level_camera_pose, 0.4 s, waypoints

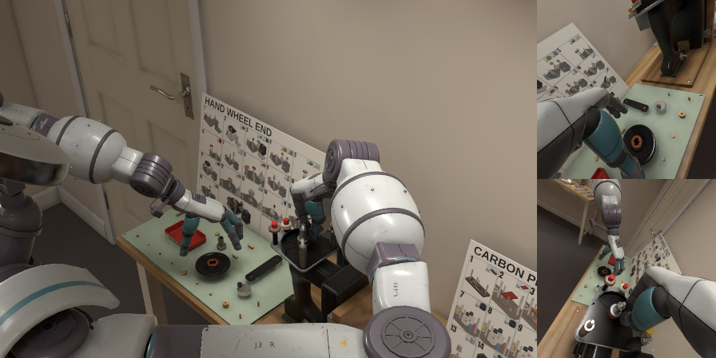R 54 912 1151, 2 100 -4, -51 4 86, 0, tips 21 49 153, 25 68 155, 9 56 81. L -194 1092 1333, 1 100 0, -98 1 -20, 115, tips 21 10 153, 34 -125 155, 10 -125 154. Base. Camera 1948, -2 56 83, 100 4 0
R513728538502600496449504586000t500500500i500500500m500500500 L451773583501600500402501480115t500500500i500500500m500500500 B500500500

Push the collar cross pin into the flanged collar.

R513728537t501507498i501492498 L451773583501600500402501480114
